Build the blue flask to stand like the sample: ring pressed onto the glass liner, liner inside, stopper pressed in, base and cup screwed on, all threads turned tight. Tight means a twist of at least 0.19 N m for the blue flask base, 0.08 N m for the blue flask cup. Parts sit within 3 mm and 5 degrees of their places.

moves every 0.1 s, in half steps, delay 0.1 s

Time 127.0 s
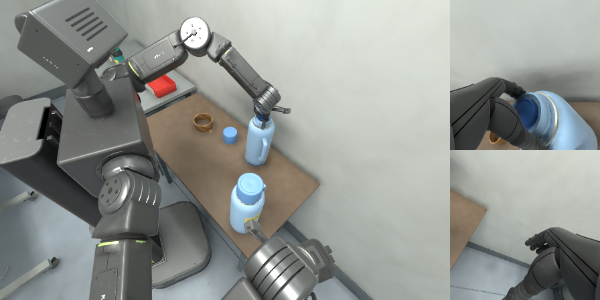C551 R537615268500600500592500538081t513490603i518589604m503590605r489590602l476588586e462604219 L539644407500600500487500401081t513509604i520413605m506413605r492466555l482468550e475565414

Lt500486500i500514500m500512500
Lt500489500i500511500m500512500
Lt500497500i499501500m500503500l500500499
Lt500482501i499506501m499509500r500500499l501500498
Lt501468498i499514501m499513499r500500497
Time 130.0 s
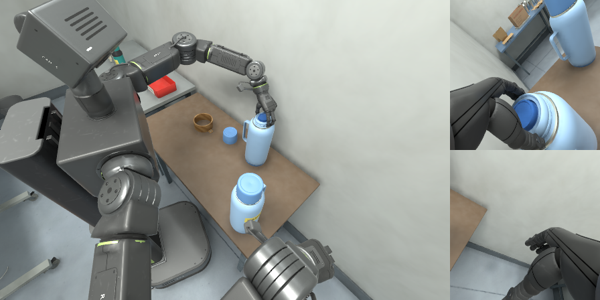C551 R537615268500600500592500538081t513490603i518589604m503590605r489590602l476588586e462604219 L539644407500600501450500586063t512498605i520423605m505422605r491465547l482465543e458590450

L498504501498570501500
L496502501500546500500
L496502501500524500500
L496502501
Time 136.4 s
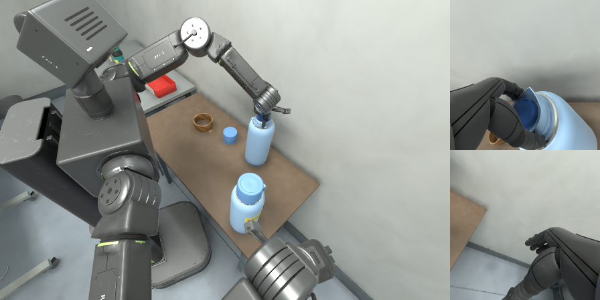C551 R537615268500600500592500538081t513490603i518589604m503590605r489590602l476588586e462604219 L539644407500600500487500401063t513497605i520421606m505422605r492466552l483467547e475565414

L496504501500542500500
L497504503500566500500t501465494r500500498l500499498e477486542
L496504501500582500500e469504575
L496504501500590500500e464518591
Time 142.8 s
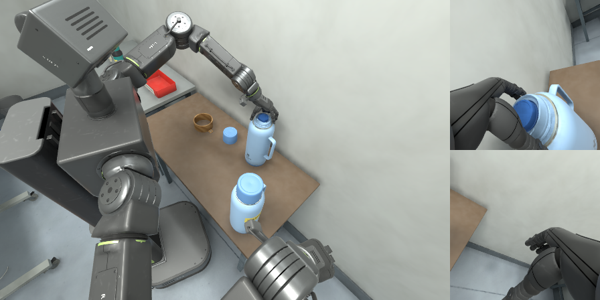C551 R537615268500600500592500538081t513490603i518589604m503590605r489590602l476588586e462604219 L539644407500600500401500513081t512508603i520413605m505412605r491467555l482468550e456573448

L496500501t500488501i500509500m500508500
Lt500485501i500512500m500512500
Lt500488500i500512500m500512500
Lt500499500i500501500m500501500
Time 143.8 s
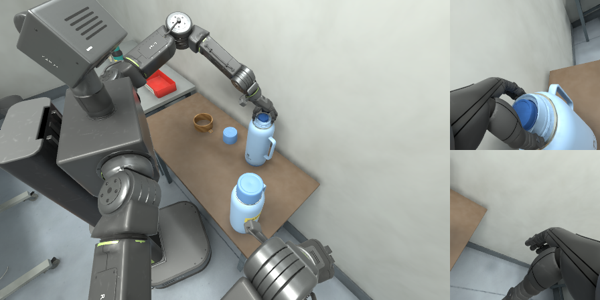C551 R537615268500600500592500538081t513490603i518589604m503590605r489590602l476588586e462604219 L538644407500600500401500513063t512496605i520422605m505421605r491467552l483467547e456573448

L498512501500518500500r500500498l500500498
L497512503500536500500
L497512503500558500500t503463493m500518498r500500498l500499498
L497514503500572500500
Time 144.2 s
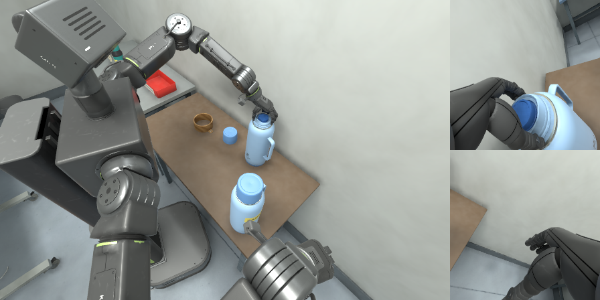C551 R537615268500600500592500538081t513490603i518589604m503590605r489590602l476588586e462604219 L538644406500600500403500525063t512497604i520422605m505422605r492467550l482467545e456574448

L499514503500580500500
L499516503500584500500r500499499l500499499
L499516503498584501500
L496516501498584501500
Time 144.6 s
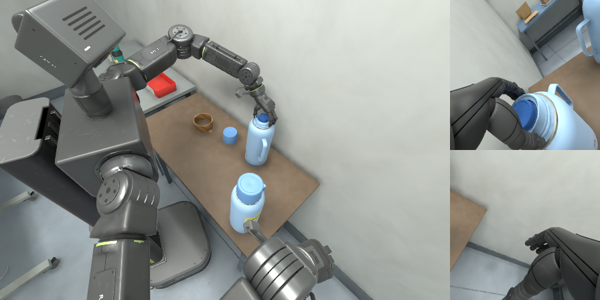C551 R537614268500600500592500538081t513490603i518589604m503590605r489590602l476588586e462604219 L539645407501600501425500566063t514497604i520422605m505422605r492466549l482466544e455584451

L496516501498586501500e535554473
L496516501500584500500r500499499l500499499e546540463
L498514501500576500500e548526456
L496514501500564500500
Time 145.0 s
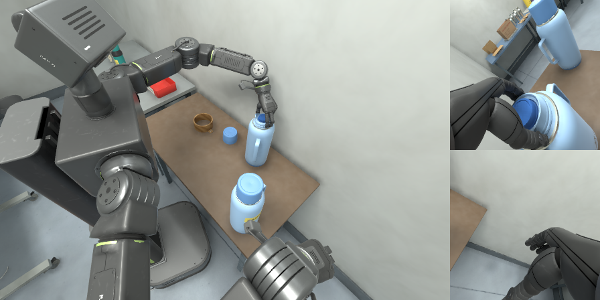C551 R537615268500600500592500538081t513490603i518589604m503590605r489590602l476588586e462603219 L539645407501600500464500593062t519497604i519422605m504423605r492465548l481465543e460593448

L496514501501544502500
Li500520500r500499499
hold
L497514503500504500500
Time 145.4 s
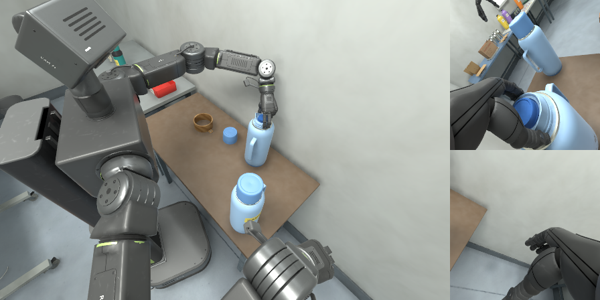C551 R537615268500600500592500538081t513490603i518589604m503590605r489590602l476588586e462604219 L539645406500600500486500599062t521497604i518421605m504423605r492464547l481465543e466595442

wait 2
L497512503
L497508503
L497504503
L497502503t497472497i500516500m501513499
L497500503t498490500i500505500m500504500
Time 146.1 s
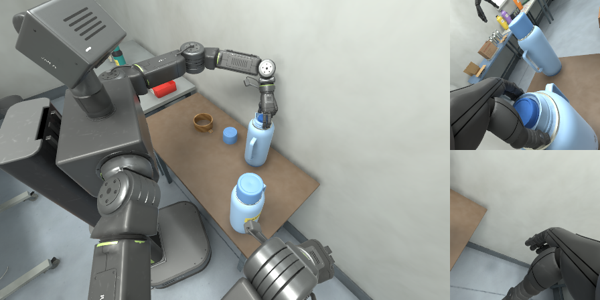C551 R537615268500600500592500538081t513490603i518589604m503590605r489590602l476588586e462604219 L539644407500600500486500599062t521497604i518421605m504423605r492464547l481465543e466595442

Lt500501500i500499500m500499500
L496502501t500501500i500499500m500499500
Lt500502500i500498500m500499500
Lt500502500i500498500m500498500
Lt498506500i500495500m500495500r500501501l500501501
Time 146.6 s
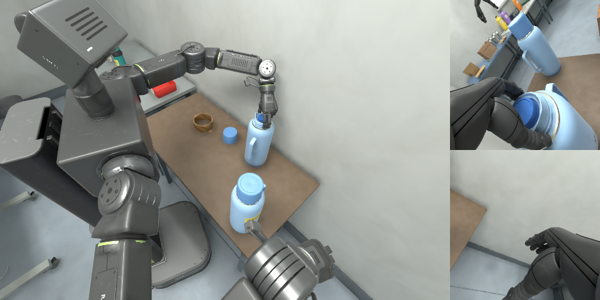C551 R537615268500600500592500538081t513490603i518589604m503590605r489590602l476588586e462604219 L539645407500600500487500599068t522500604i518419605m504421605r492464547l481465543e466595442

Lt495507500i501495500m501492500r500503503l501502504
Lt494504500i501498500m501492500r500501505l500501503
Lt494501500i501502500m502493500r500501504l501501505
L496496501t496501500i501501500m501498500
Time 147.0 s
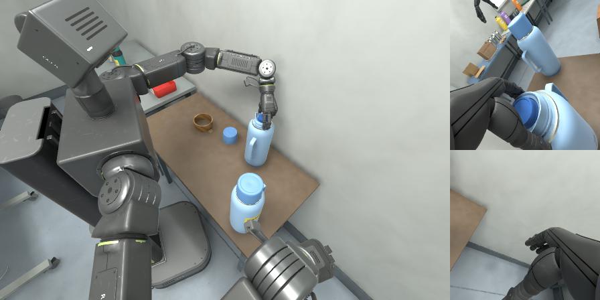C551 R537615268500600500592500538081t513490603i518589604m503590605r489590602l476588586e462604219 L539645407500600500487500599080t516506604i519415605m505411605r492466551l482466547e466595442

L496478501m500502500r500499503l501501503
L496460501t499502500i500498501r500499503
L498446501m500501501r500500502l500500501
L498446501500496500500t499501500i500499500r500500501
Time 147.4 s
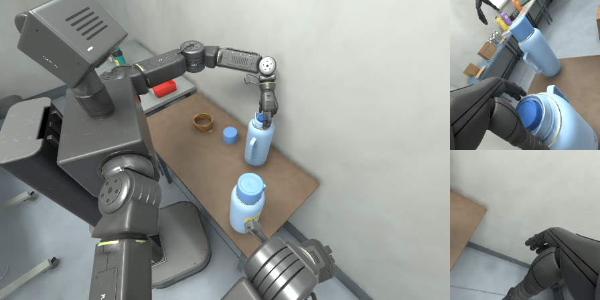C551 R537615268500600500592500538081t513490603i518589604m503590605r489590602l476588586e462604219 L539641407500600500487500599081t513508604i520413605m505413605r492466554l482467549e466594443

L498460501500476500500r500500501
L496480501500450500500e467476533
L496494501500422500500e450468545
L494498502500402500500
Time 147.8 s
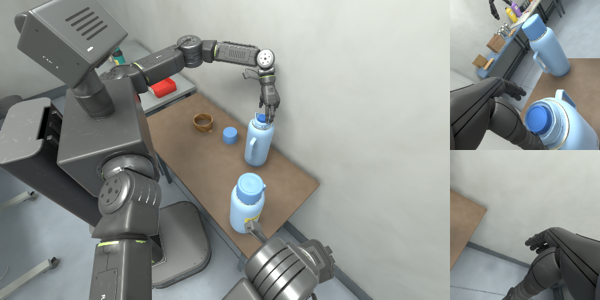C551 R537615268500600500592500538081t513490603i518589604m503590605r489590602l476588586e462604219 L539635407500600500470499595081t513508604i520413605m505413606r492466555l482467550e463590445

L496498501499392498500
L496496499497388499500e461424516
L497498499497388499500
L497498499497386499500
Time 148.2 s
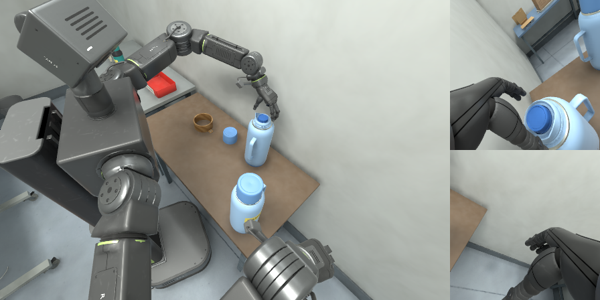C551 R537614268500600500592500538081t513490603i518589604m503590605r489590602l476588586e462604219 L539635407500600501419499559081t513509604i520413605m505413606r492466555l482467550e455581451

L497498499499386498500e508422461
L497496499499388498500
L498496501499400498500
L499496503499416498500
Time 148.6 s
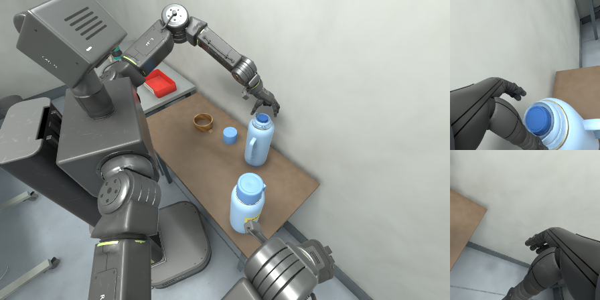C551 R537615268500600500592500538081t513490603i518589604m503590605r489590602l476588586e462604219 L538635407499600500400499497081t513509604i520413605m505413606r492466555l482467550e455567446

L499498503501444497500
hold
hold
hold
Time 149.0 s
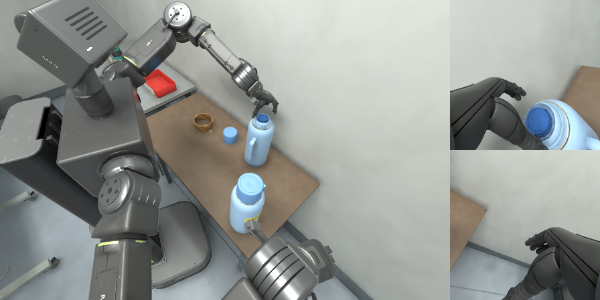C551 R537615268500600500592500538081t513490603i518589604m503590605r489590602l476588586e462604219 L539635407501600500406501466081t513509604i520413605m505413606r492466555l482467550e458564441

hold
L495518498
L492536494
L492552494
L495550498
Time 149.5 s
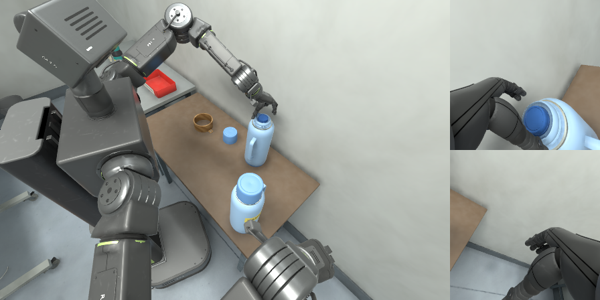C551 R537615268500600500592500538081t513490603i518589604m503590605r489590602l476588586e462604219 L538638406500600501406501466081t513509604i520413605m505413606r492466555l482467550e460566441

L496534501
hold
hold
Lt500495501i500505501m500502500
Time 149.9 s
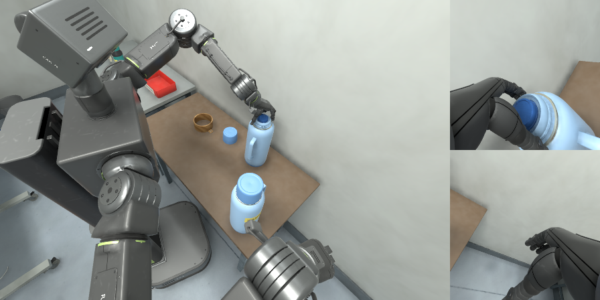C551 R537615268500600500592500538081t513490603i518589604m503590605r489590602l476588586e462604219 L538644406500600500406500466081t513509604i520413605m505413606r492466555l482467550e461569441

Lt500490501i500510501m500507500
L498500501t500487500i500513500m500511499
Lt500490500i500510500m500511500
Lt500499500i500496500m500508500
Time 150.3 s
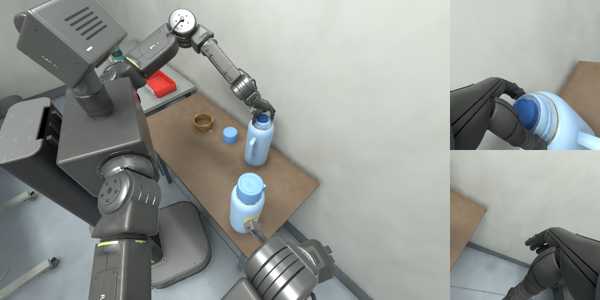C551 R537615268500600500592500538081t513490603i518589604m503590605r489590602l476588586e462604219 L538644406500600500406501466067t513500605i520422606m505419605r492466555l482467550e461569441

Lt500488501i499504501m500504500r500500499l500500499
Lt501473499i499512500m500510499r500500497l500500498
Lt502463495i499519499m500516498
Lm500518498r500500498l501500498
L498504501t502464494i499519499m500519497r500500498l501499498
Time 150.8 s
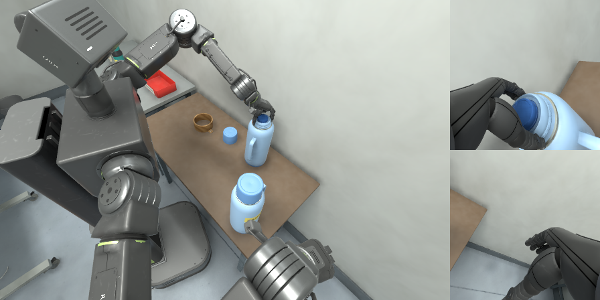C551 R537615268500600500592500538081t513490603i518589604m503590605r489590602l476588586e462604219 L538644406500600500406500466063t513497605i520422605m505421605r492466553l482467548e461569441

L498510501500502500500t502465494r500500498
L496512501500516500500r500500498l500500498
L496512501500536500500
L496512501498556501500m500518498r499500498l500500498e480526533
L496514501498570501500e477530536
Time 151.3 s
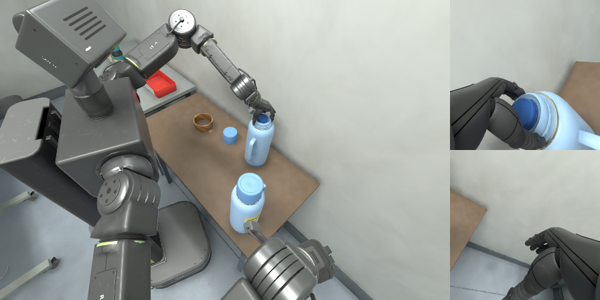C551 R537615268500600500592500538081t513490603i518589604m503590605r489590602l476588586e462604219 L538645406500600501403500477063t515497605i520422605m505422605r492466550l482467545e459570443

L497514503500578500500
L498514505500580500500t496464494m501517498r500499498l500499499
L498514505500572500500t494464495
L498514505500562500500
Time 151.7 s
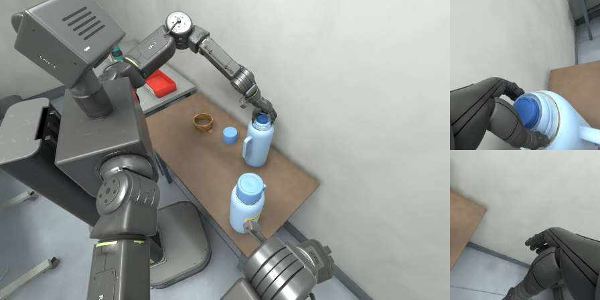C551 R537614268500600500592500538081t513490603i518589604m503590605r489590602l476588586e462604219 L538645405500600500401500515063t518498605i519422605m504423604r491466548l482466544e456573447

L499514504499540498500t493464494m502516499r500499499l500499499
L498514505
L497514503498508501500t493464494
hold
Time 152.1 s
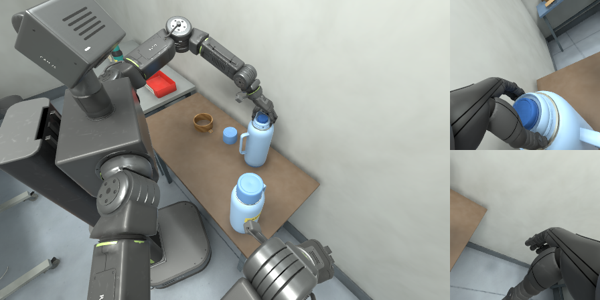C551 R537615268500600500592500538081t513490603i518589604m503590605r489590602l476588586e462604219 L538645406501600500409500541063t516498605i520423605m505422605r492464547l482465543e455577450

hold
hold
L497512503
L497508503t494464494i500518500r500499500
L497504503
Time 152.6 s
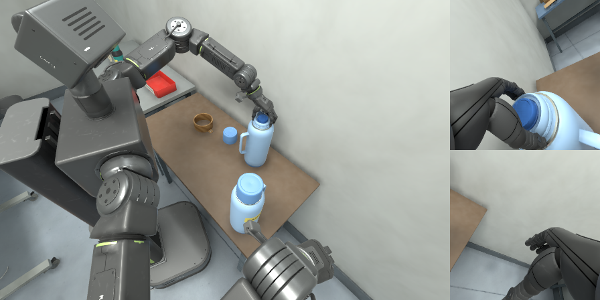C551 R537615268500600500592500538081t513490603i518589604m503590605r489590602l476588586e462604219 L538645406500600500409500541063t514498605i520423605m505422605r492464547l482464543e455578450

L497502503t497473497i500513500m501513499
L496500501t501491500i499504500m500505500r500501500
Lt505501500i499499500m499500500
Lt504501500i499498500m499499500
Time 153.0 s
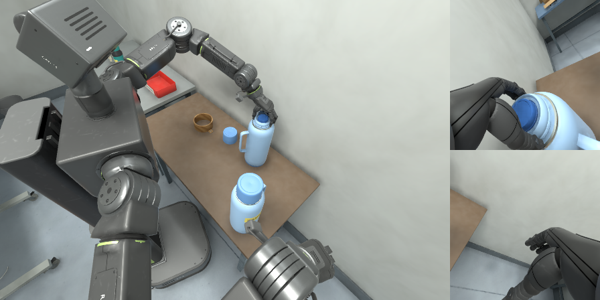C551 R537615268500600500592500538081t513490603i518589604m503590605r489590602l476588586e462604219 L538644406500600500409500542064t510498604i521423605m506421605r492464547l482464543e455578450

Lt503501501i499498500m500499500
Lt502502501i499498500m500498500
Lt501505500i500495500m500496500r500500501l500501501
Lt500504500i500496500m500495500l501502502
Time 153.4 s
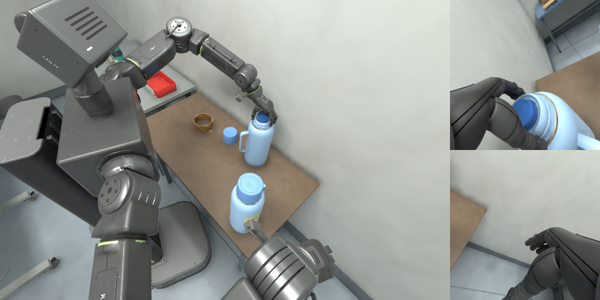C551 R537615268500600500592500538081t513490603i518589604m503590605r489590602l476588586e462604219 L538645406500600500409500542069t514501605i520420605m505419605r492465547l482464543e455578450

Li500498500r500501505l501503503
Lt499500500m500496500r500501504l500501504
L499498503t499501500i500499500
L498482501m500501500r500501503l500500502
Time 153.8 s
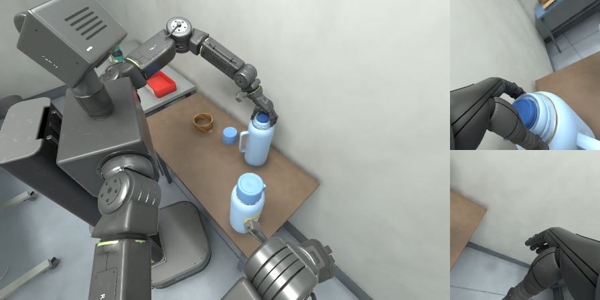C551 R537615268500600500592500538081t513490603i518589604m503590605r489590602l476588586e462604219 L538645406500600500409500542077t513505605i520416605m505414605r492466551l482467547e455578450

L496464501t499502499i500498500m500499500l501501502
L496444501r500501502l501501502
L496436501t500502499i500498500r500500502e490470497
L498436501
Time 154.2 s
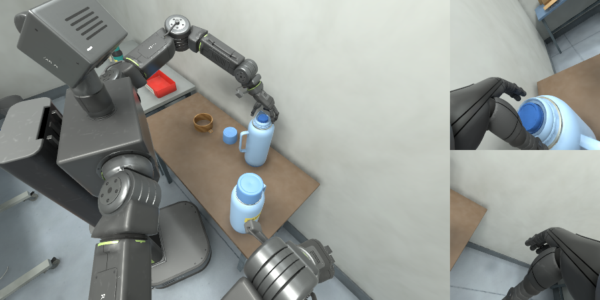C551 R537615268500600500592500538081t513490603i518589604m503590605r489590602l476588586e462604219 L538638406500600500409500542081t512507604i520413605m505413605r492467554l482468549e454576451

L498446501l500499501
L498464501t500501500
L496482501
hold
